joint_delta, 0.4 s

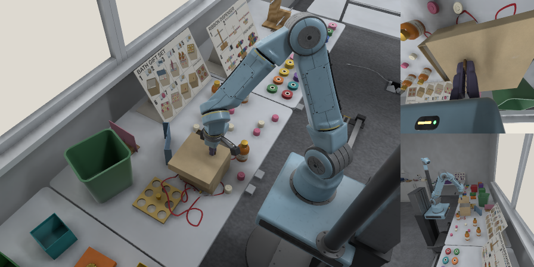R joints 22 26 55 128 -46 49 41, 406 143 238, 0 -1 -100, -4 100 -1, 4. Torso joints 583. Base. Camera 101 717 1093, 34 -55 -76, -85 -53 1

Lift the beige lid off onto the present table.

R324544470465470503659496 B500500500
